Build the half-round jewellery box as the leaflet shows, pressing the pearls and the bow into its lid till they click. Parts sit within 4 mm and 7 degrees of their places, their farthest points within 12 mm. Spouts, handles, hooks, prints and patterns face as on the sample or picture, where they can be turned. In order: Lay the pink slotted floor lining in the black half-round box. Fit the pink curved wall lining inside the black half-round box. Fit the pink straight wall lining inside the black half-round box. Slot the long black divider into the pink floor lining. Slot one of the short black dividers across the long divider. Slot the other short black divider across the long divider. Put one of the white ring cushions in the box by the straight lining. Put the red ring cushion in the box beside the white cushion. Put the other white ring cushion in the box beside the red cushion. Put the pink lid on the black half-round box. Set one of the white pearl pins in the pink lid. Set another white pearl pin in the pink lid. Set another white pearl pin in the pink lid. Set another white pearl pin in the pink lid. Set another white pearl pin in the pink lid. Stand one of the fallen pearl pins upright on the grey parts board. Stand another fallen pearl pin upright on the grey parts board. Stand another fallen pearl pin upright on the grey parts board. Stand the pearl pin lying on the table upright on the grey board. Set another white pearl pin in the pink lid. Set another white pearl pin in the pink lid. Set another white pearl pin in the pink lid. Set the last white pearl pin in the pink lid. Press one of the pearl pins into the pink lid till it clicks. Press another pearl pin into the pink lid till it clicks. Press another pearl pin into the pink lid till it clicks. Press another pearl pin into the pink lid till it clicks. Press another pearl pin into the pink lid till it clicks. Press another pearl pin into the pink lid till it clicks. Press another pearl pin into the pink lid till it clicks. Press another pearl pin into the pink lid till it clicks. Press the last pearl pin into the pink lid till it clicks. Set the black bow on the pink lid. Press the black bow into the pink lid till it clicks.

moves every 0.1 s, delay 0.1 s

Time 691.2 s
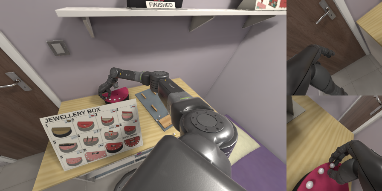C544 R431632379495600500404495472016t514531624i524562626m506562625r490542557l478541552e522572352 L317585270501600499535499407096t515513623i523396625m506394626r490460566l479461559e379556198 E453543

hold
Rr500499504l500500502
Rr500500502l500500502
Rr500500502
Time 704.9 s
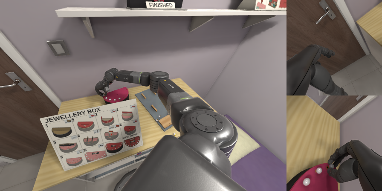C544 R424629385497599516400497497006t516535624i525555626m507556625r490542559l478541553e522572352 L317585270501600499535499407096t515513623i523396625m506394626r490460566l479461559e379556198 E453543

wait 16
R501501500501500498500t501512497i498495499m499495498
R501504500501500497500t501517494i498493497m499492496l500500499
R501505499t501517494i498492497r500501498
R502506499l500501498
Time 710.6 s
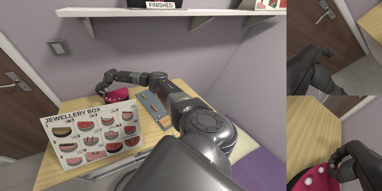C544 R424631385499599517400500497010t515533624i524558626m506559625r490543556l478542551e521572352 L317585270501600499535499407096t515513623i523396625m506394626r490460566l479461559e379556198 E453543

Rt500499500i500504500r500500501l500500501
Rr500499502l501498503
Rr500498506l501497504
Rr500499504l500499504
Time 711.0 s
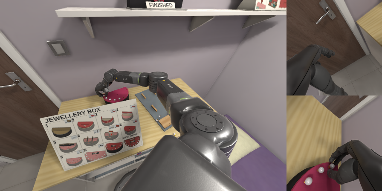C544 R424631385499599517400500497016t515531624i523563626m506563625r490542558l478541553e521572351 L317585270501600499535499407096t515513623i523396625m506394626r490460566l479461559e379556198 E453543

Rt500499500i500500499l500500503
Rr500500502l500500503
hold
R501496500r500500502
R501491500r500500502l501500501
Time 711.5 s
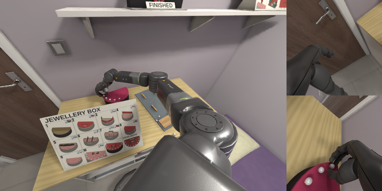C544 R424631385499599517400500497017t515531624i523563625m506563625r490541563l478539558e521572352 L317585270501600499535499407096t515513623i523396625m506394626r490460566l479461559e379556198 E453543

R501484500r500500502l501500501
R501478499l501500501
R501475499r500499501
R500475499r500499501
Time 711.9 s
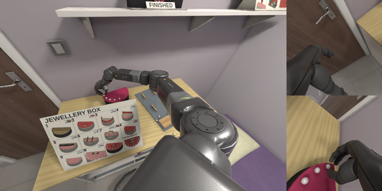C544 R425626385499599517400500498017t515530624i523563625m506563625r490541565l479539559e521570352 L317585270501600499535499407096t515513623i523396625m506394626r490460566l479461559e379556198 E453543

R501481499
R501486499
R501492500
R501496500
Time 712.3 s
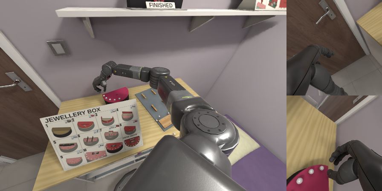C544 R424618385499599517400500497017t515530624i523563625m506563625r490540566l479539559e522567353 L317585270501600499536499407096t515513623i523396625m506394626r490460566l479461559e379556198 E453543

hold
hold
hold
B499499492
B498498476
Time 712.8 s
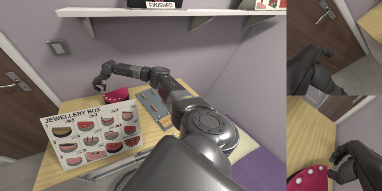C544 R424618385499599517400500497017t515530624i523563625m506563625r490540566l479539559e522567353 L317585270501600499536499407096t515513623i523396625m506394626r490460566l479461559e380556198 E453543

B497497458
B497496446
B497496442
B497496446
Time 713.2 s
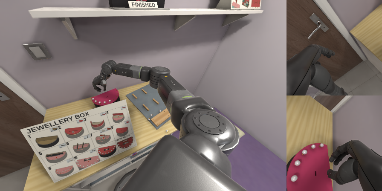C544 R424618385499599517400500497017t515530624i523563625m506563625r490540566l479539559e522567353 L317585270501600499535499406096t515513623i523396625m506394626r490460566l479461559e379556198 E453543

B497497459
B498498477
hold
hold
